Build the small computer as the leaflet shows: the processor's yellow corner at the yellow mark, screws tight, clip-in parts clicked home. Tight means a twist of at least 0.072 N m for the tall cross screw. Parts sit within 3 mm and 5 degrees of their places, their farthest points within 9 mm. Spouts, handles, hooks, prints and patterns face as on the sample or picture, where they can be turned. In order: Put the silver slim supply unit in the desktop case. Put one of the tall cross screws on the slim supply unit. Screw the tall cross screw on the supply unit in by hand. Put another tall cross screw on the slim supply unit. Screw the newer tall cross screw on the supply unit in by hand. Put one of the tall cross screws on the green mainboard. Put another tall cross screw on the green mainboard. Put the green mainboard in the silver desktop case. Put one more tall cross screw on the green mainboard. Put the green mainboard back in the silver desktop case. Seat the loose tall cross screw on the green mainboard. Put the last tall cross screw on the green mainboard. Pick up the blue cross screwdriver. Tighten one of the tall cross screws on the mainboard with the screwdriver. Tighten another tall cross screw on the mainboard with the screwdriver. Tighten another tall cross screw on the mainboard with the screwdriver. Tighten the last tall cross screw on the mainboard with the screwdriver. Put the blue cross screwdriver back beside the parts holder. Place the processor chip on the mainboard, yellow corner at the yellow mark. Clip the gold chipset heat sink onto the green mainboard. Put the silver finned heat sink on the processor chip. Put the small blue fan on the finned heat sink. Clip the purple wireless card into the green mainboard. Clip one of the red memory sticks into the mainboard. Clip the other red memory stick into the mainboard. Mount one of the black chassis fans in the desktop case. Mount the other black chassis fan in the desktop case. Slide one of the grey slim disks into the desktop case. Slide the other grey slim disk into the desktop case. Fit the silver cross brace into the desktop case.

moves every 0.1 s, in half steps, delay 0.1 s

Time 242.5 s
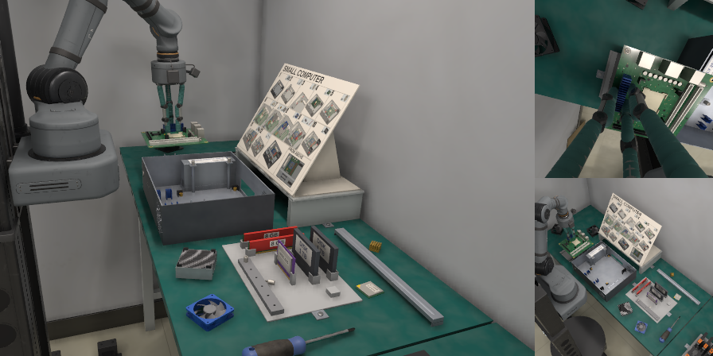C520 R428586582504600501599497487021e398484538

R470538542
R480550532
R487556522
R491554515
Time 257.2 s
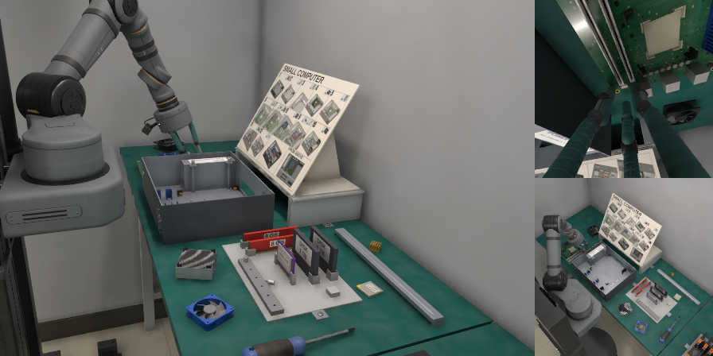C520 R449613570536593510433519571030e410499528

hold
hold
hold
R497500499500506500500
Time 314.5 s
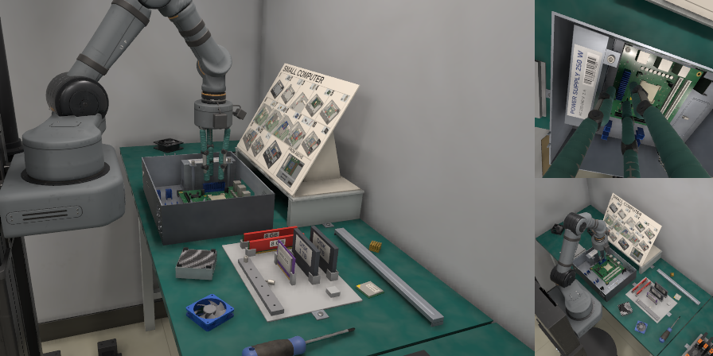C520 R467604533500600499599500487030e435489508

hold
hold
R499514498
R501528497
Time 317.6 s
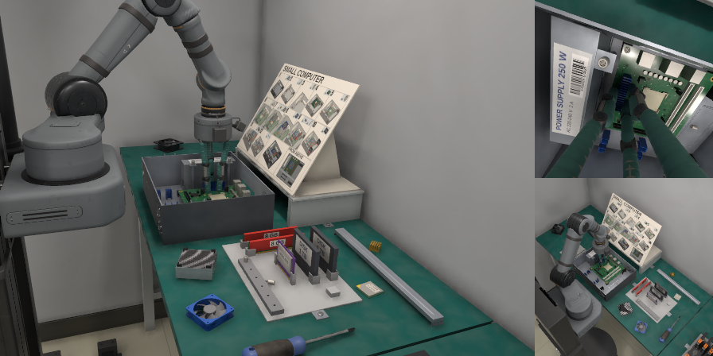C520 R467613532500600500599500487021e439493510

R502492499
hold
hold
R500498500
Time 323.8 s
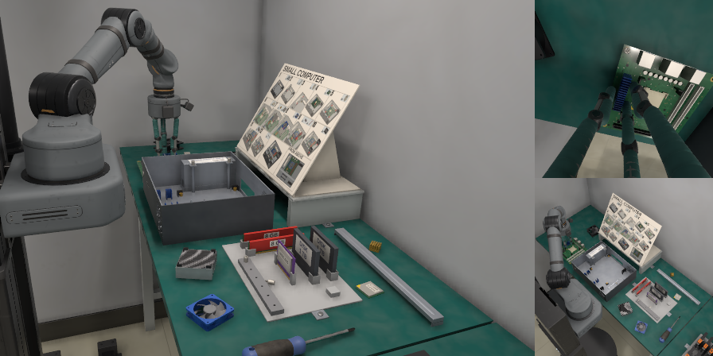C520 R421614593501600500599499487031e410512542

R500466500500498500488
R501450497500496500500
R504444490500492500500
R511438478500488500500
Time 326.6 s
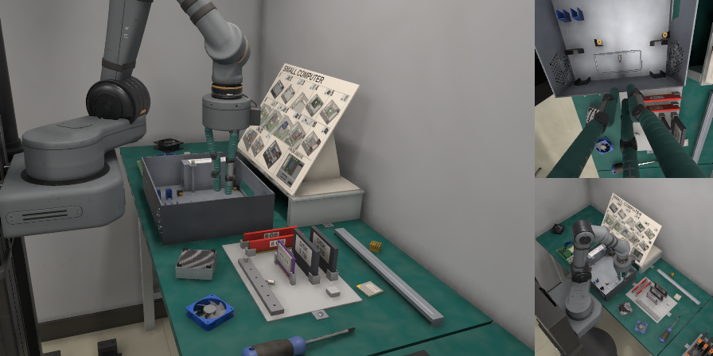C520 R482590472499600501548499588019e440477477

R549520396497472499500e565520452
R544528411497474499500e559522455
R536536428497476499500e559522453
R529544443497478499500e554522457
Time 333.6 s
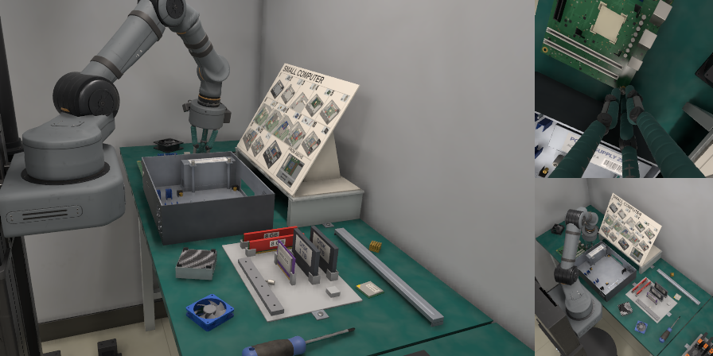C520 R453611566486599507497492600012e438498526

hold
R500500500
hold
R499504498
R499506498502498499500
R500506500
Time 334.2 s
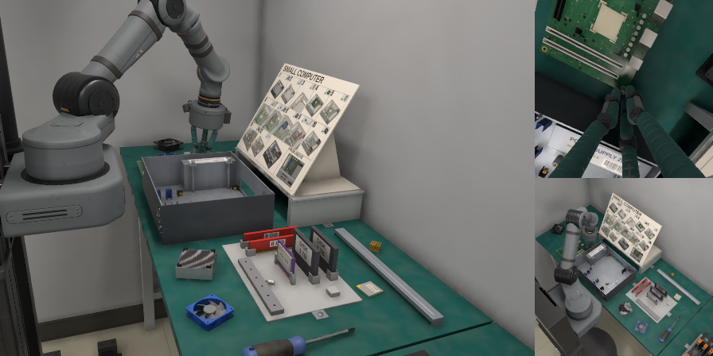C520 R453612566486599507497492600012e438499526

R500504500
hold
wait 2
R500502500
hold
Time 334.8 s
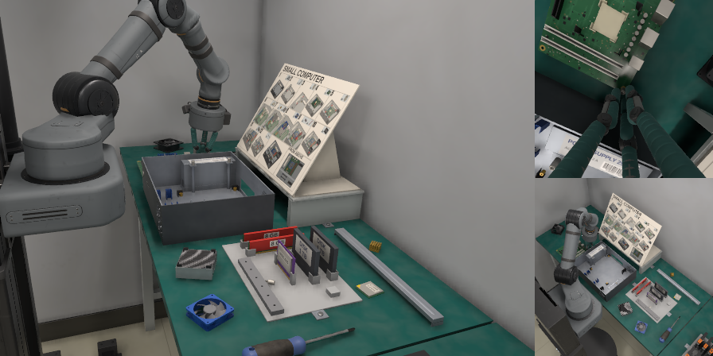C520 R453612566486599508496491600012e439499526

hold
hold
R500502500
hold
R500502500
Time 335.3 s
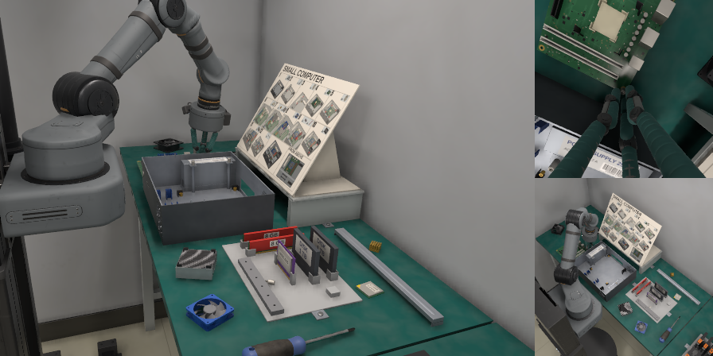C520 R453613566486599508496491600012e439499526

hold
hold
R500502500
R500504500
hold
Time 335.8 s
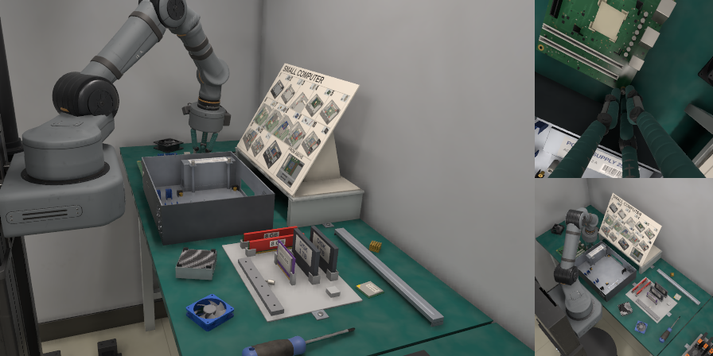C520 R453613566486599508496491600012e439499526

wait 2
R500502500
R500502500500500500504
R500502500
hold
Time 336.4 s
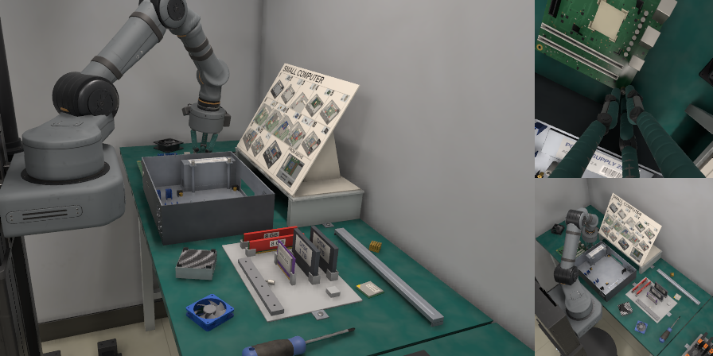C520 R453614566486599508496491600014e439500526

hold
hold
R500486500
R498470501500502500500
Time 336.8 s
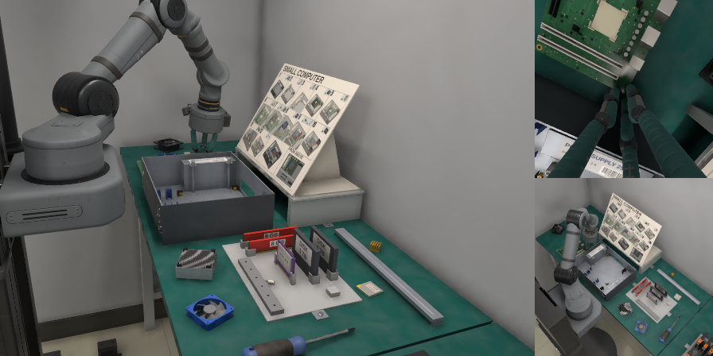C520 R453614566486599508496492600016e439500526

R497462503497512499500
R493464505494526500500
R484468515492542501500
R475472523491552499514
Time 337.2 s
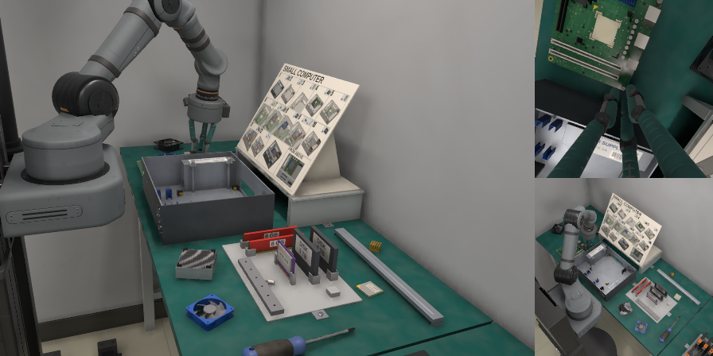C520 R452606567487599507510494599016e436496524

R461478533488562498500
R453486538488570498500
R448496542489574500500
R449502544491574499500e454522525
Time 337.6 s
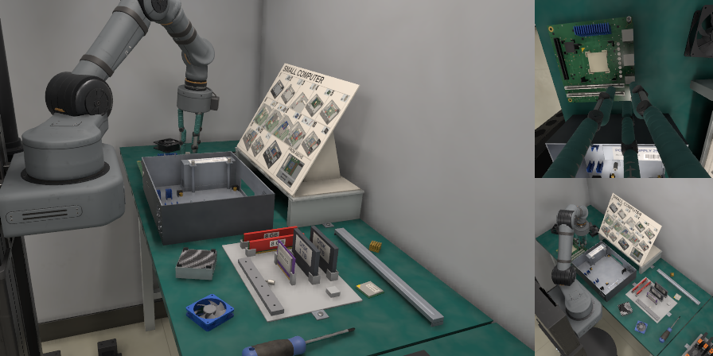C520 R443602574491600504554501584030e428496527

R449506544492574497500e452526526
R448508542491574495500e455526527
R448508542494574496500e457526528
R452508541494574496500
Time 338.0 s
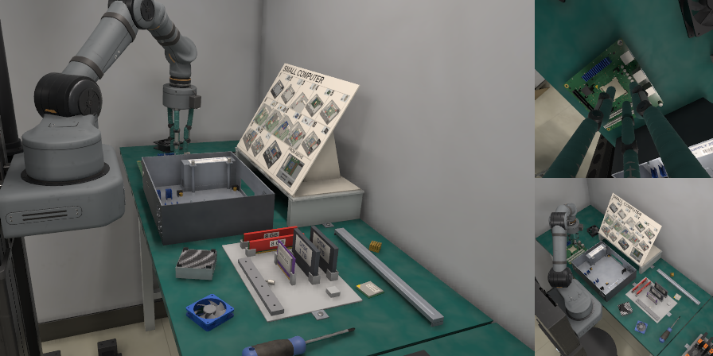C520 R432603583496600502590503543030e419501533

R455506538496568495500
R458506534497560497500
R469506525499546496500
R481504518499530498500
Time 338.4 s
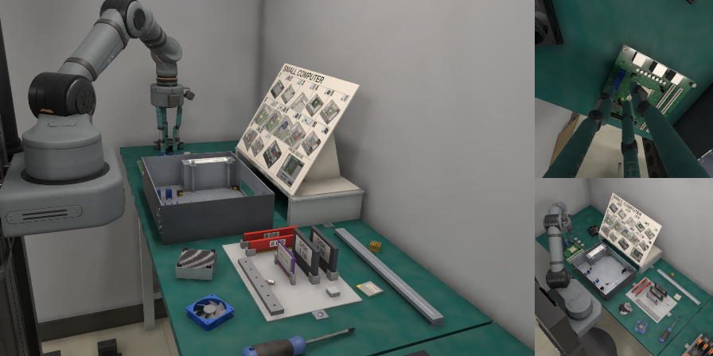C520 R423604591499600500600501497030e411507538

R491502510500516500500
hold
R500500500
hold
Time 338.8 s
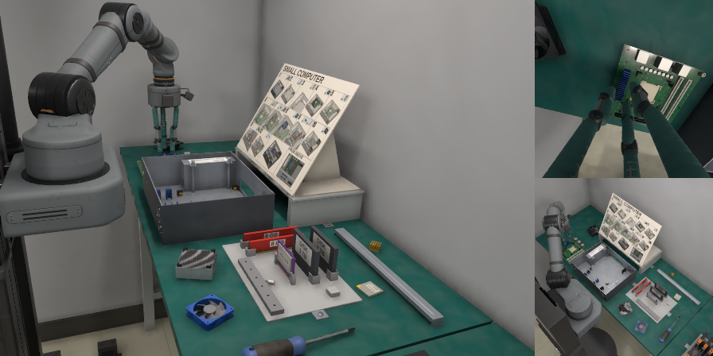C520 R421605593500600499599500487030e410509540

R500502500
R502512499
R502524499
R502532499
R500532500
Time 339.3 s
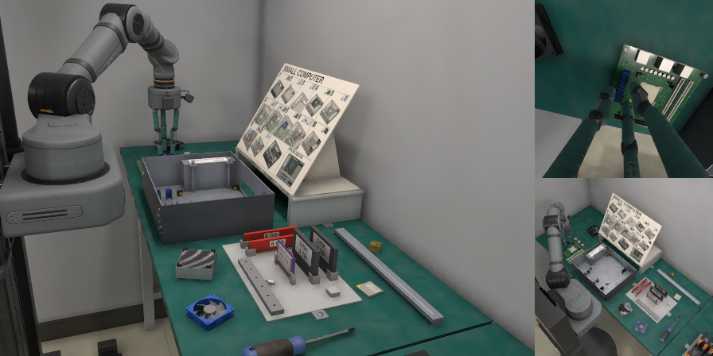C520 R421607592500600499599500487030e410510541

R500526500
R500518500
hold
R502502499499498498500
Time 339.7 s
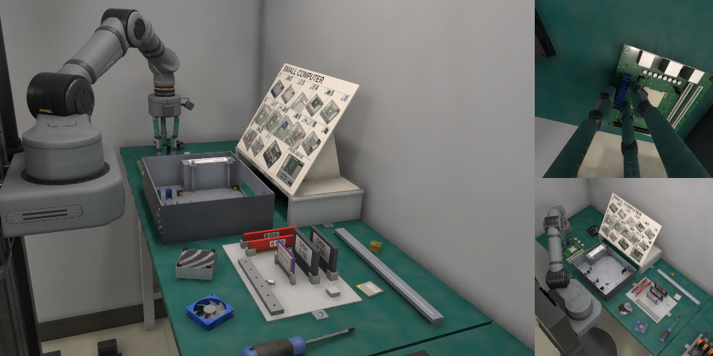C520 R421613593500600499599500487030e410513542

hold
R500500500500500500470
hold
hold
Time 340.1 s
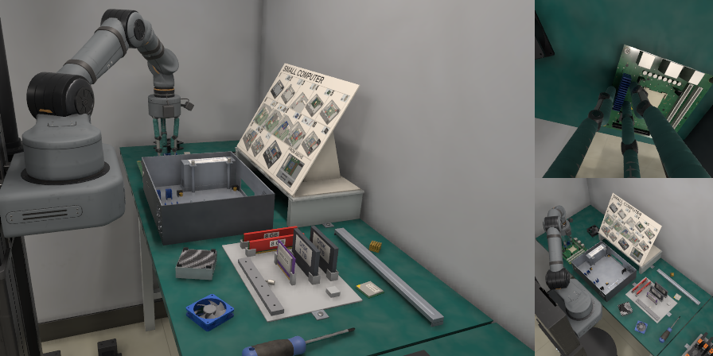C520 R421613593501600499599499488030e410513542

hold
hold
hold
hold
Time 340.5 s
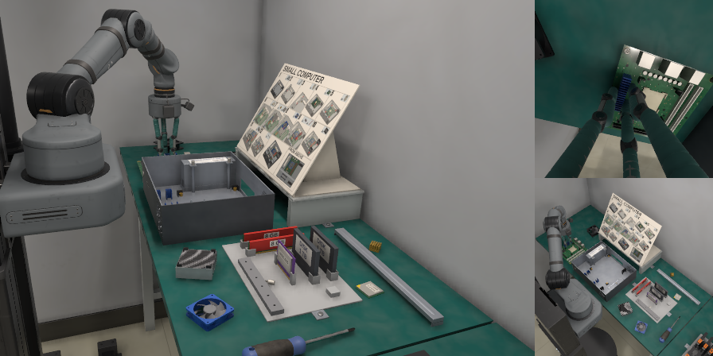C520 R422613592500600499599500488022e410513542

hold
hold
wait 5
R500484500
R500468500
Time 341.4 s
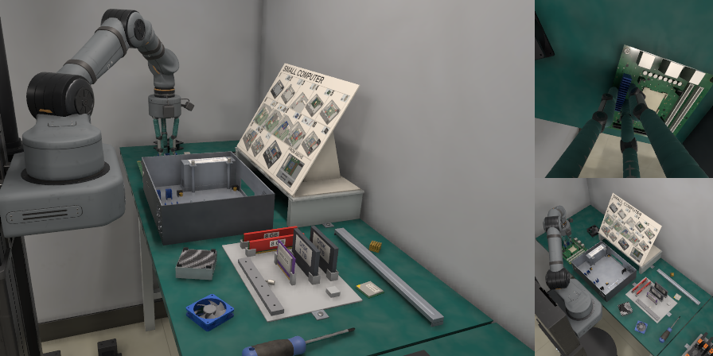C520 R422613592500600499599500487022e410513542

R500454500
R501444497
R503436492
R508430488
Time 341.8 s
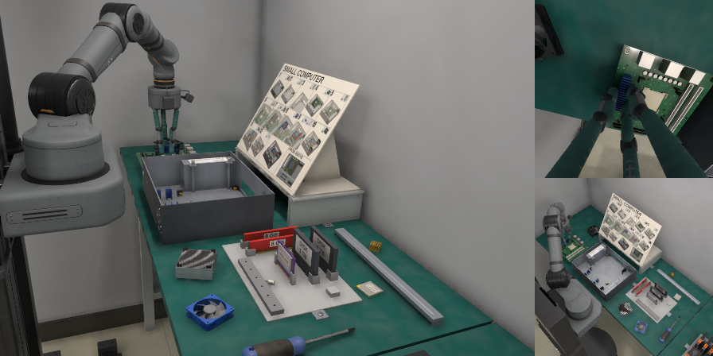C520 R422605592500600500599500487022e410509540

R514432481
R520440475
R524450464
R530456458
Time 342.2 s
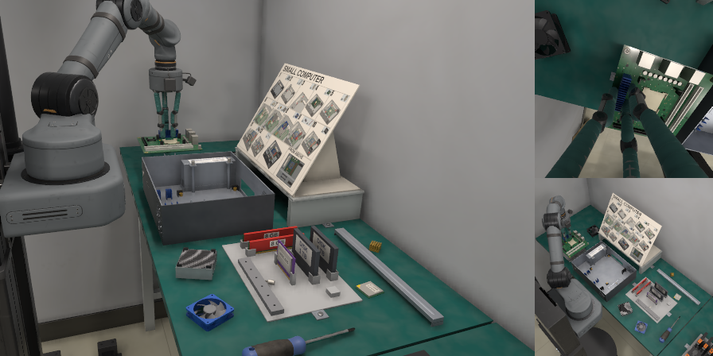C520 R424591589500600500599500488022e411501534

R537464448
R544472439
R550482430
R554490424
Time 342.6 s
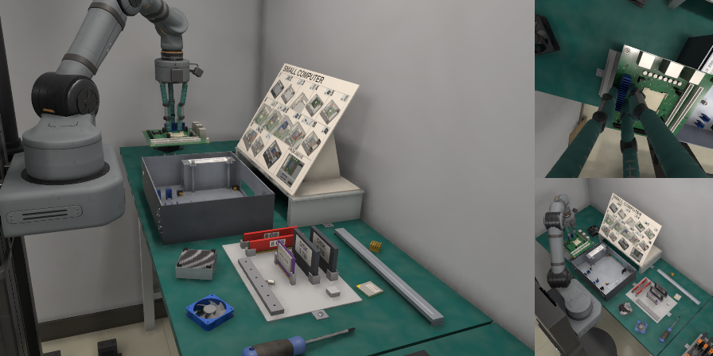C520 R432583578500600500599500488022e413493525

R564500414e517478450
R573508402
R578512393
R579514391
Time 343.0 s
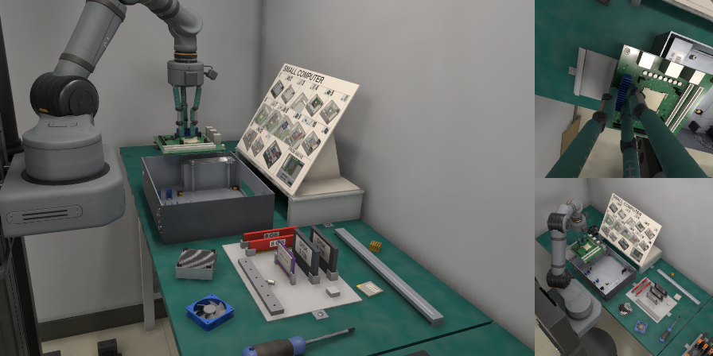C520 R446583560500600500599500488022e418487514

R575514397
R566512407
R551508428497500499500
R534506452
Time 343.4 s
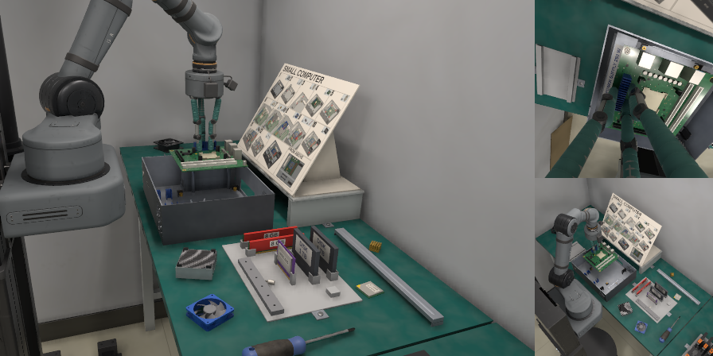C520 R461587538499600500599501488021e425483504

R517502478
hold
R500498500499500498500
hold
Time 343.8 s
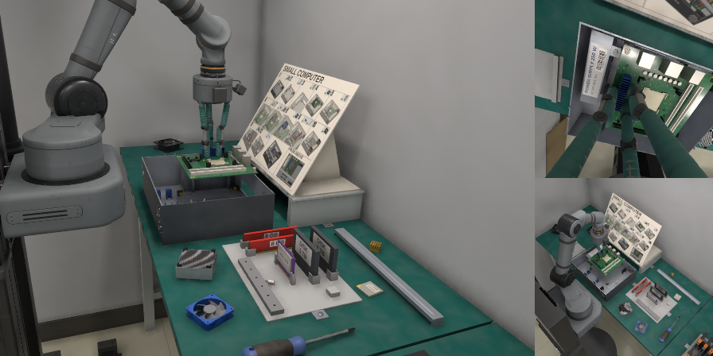C520 R466588532499600500599501488021e427483502

hold
hold
R500514500
R500532500497500499500
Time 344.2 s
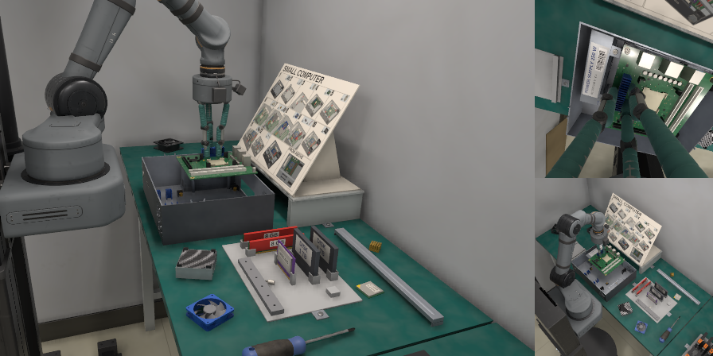C520 R466588532500600500599500488021e427483502

R501544497
R501546497
R501544497
R500540500500502500500
